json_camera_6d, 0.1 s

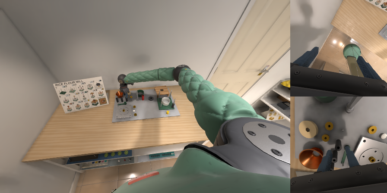R -203 -10 1017, -1 71 71, 60 57 -57, 38. L -728 20 226, -1 71 71, 90 -31 32, 110. Base. Head -26 45. Camera 811, 1 -71 -71
{"right": {"position": [-0.203, -0.010, 1.017], "rotation": [0.802, -0.418, 0.426, 0.597, 0.569, -0.565], "gripper": 0.038}, "left": {"position": [-0.728, 0.020, 0.226], "rotation": [-0.441, -0.636, 0.634, 0.898, -0.308, 0.315], "gripper": 0.110}, "base": [0.000, 0.000, 0.000], "head": [-0.457, 0.779]}

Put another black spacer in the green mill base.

{"right": {"position": [-0.204, -0.010, 1.018], "rotation": [0.802, -0.418, 0.426, 0.597, 0.569, -0.566], "gripper": 0.038}, "left": {"position": [-0.729, 0.021, 0.226], "rotation": [-0.441, -0.636, 0.633, 0.897, -0.308, 0.315], "gripper": 0.110}, "base": [0.000, 0.000, 0.000], "head": [-0.456, 0.779]}
